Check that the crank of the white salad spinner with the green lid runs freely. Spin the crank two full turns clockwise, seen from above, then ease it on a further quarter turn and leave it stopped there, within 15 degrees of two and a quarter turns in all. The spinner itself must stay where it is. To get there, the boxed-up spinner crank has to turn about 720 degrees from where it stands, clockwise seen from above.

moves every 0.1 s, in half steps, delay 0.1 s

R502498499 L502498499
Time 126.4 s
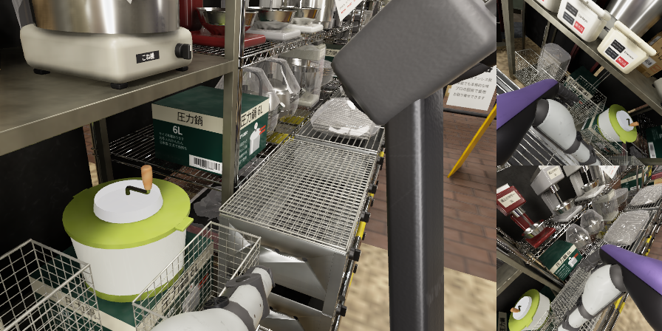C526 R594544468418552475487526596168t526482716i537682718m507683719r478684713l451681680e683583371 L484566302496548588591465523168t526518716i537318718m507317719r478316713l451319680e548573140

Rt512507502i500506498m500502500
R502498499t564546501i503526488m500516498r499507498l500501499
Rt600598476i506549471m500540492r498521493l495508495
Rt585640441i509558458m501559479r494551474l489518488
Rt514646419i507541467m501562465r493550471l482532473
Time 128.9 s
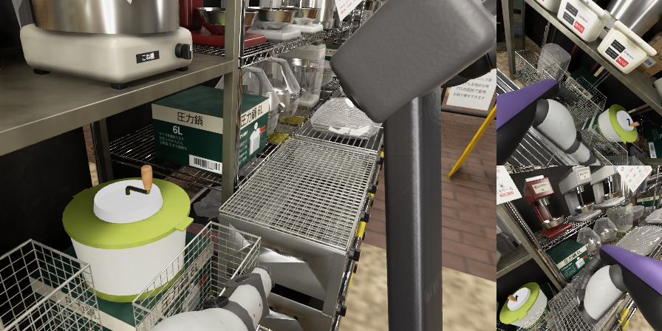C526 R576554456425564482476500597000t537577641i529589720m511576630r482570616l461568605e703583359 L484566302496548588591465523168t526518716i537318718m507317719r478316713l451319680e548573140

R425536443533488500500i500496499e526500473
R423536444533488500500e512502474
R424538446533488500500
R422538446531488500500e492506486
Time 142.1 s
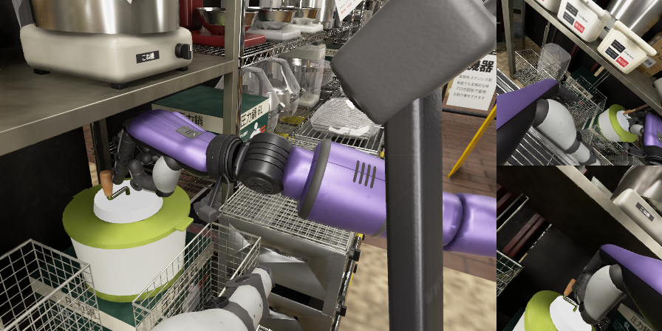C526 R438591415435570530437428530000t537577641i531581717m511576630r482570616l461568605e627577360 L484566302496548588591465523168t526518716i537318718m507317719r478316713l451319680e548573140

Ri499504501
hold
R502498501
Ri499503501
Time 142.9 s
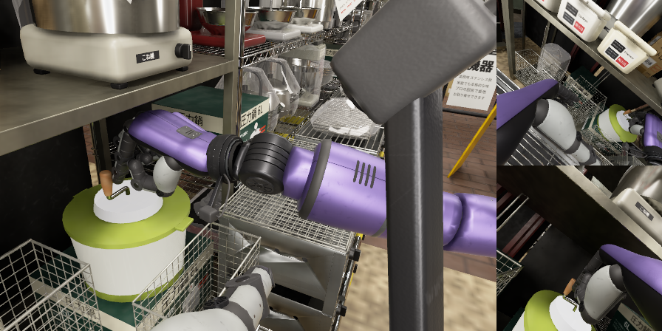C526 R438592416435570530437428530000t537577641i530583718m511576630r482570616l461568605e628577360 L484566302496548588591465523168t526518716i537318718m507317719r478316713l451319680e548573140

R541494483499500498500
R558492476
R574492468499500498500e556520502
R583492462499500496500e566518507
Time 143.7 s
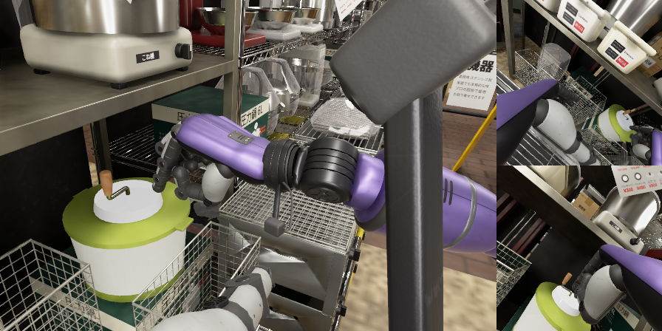C526 R468589402437572530436430531000t537577641i530584718m511576630r482570616l461568605e659585364 L484566302496548588591465523168t526518716i537318718m507317719r478316713l451319680e548573140

R574492460e551502511
R562494467498498494500
R542496479
R526496487
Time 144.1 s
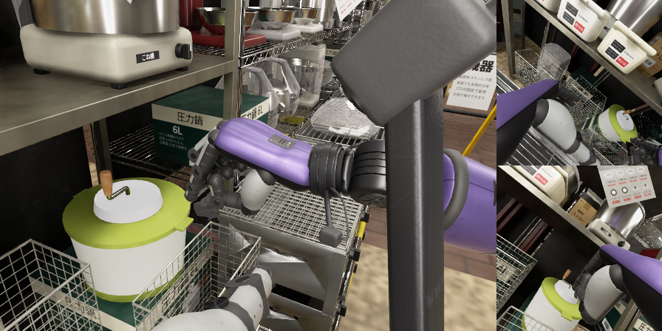C526 R483588395438573529434432532000t537577641i530584718m511576630r482570616l461568605e672586363 L484566302496548588591465523168t526518716i537318718m507317719r478316713l451319680e548573140

R511498495
R504498499
hold
hold
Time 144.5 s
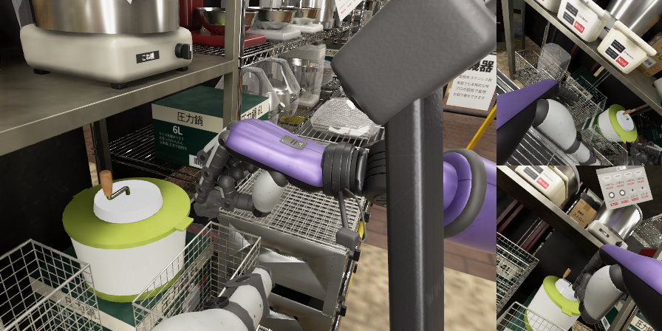C526 R485588393439574529433433532000t537577641i530584718m511576630r482570616l461568605e673586363 L484566302496548588591465523168t526518716i537318718m507317719r478316713l451319680e548573140

hold
Rt499500513i498514504m500500507r500500502
Rt496486551i498543508m498507537r500497522l501497509
Rt492445574i501577504m497546574r498518567l500500545
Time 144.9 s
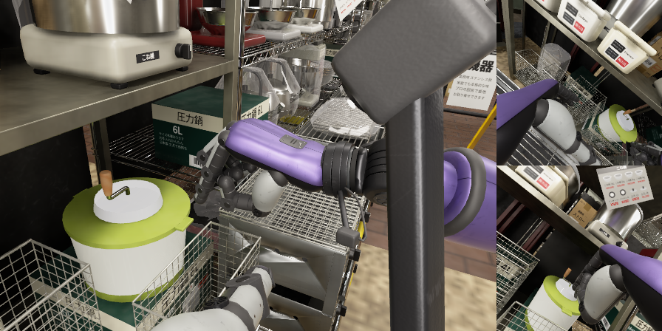C526 R485588393439574528433433532000t536578649i529593721m510575635r482570617l461567605e673586364 L484566302496548588591465523168t526518716i537318718m507317719r478316713l451319680e548573140

Rt491414558i502575497m497588576r496567591l495542580
Rt494426523i505543495m498586545r496608567l488604565
Rt498460499i504518496m499552512r498591525l490601528
Rt499484496i506510497m500525500l498558496
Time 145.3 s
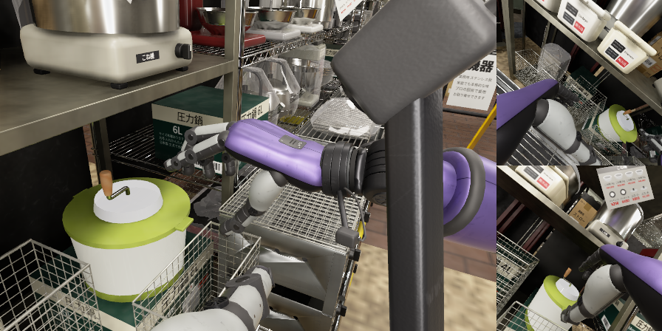C526 R485588394439574528433433531151t527492719i532673721m507665719r478655715l453640692e673586364 L484566302496548588591465523168t526518716i537318718m507317719r478316713l451319680e548573140

Rm500514500r500515498l501519493
Rl500512494
hold
Ri500506498r500501500
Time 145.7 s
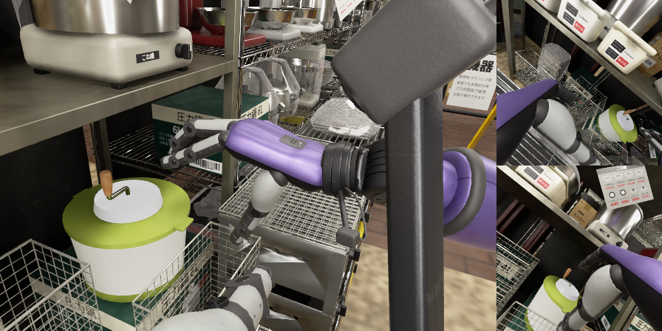C526 R485588393439574528433433531168t526482716i537676720m507683719r478683713l451679681e673586364 L484566302496548588591465523168t526518716i537318718m507317719r478316713l451319680e548573140

hold
Ri500506498
hold
hold
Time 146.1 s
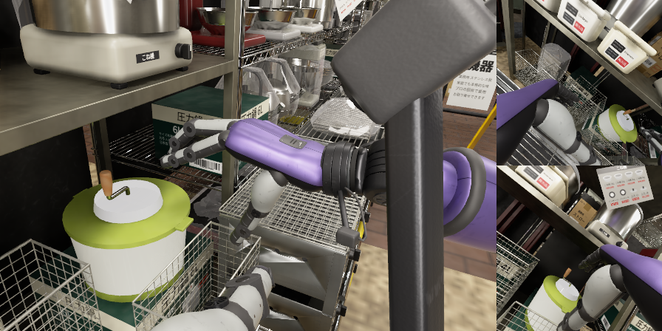C526 R485588393439574528433433532168t526481716i537678720m507683719r478684713l451681680e673586364 L484566302496548588591465523168t526518716i537318718m507317719r478316713l451319680e548573140

hold
hold
hold
hold
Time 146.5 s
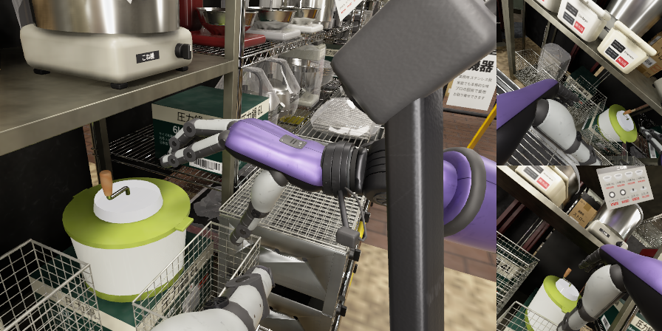C526 R485588393439574528433433532168t526481716i537679720m507683719r478684713l451681680e673586364 L484566302496548588591465523168t526518716i537318718m507317719r478316713l451319680e548573140

hold
hold
hold
hold
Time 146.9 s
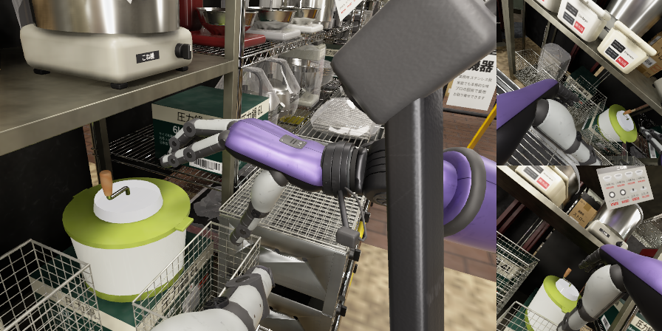C526 R485588393439574528433433532168t526481716i537679719m507683719r478684713l451681680e673586364 L484566302496548588591465523168t526518716i537318718m507317719r478316713l451319680e548573140

hold
hold
hold
hold
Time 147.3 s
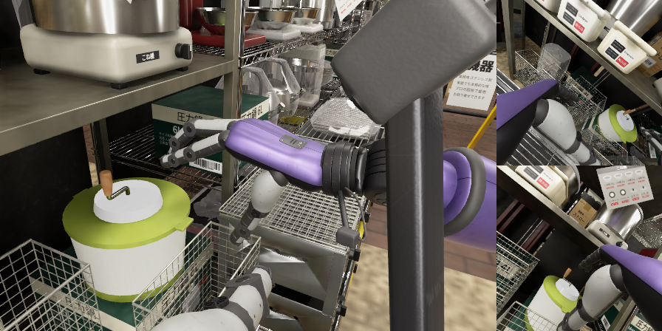C526 R485588393439574528433433532168t526481716i537679719m507683719r478684713l451681680e673586364 L484566302496548588591465523168t526518716i537318718m507317719r478316713l451319680e548573140

done
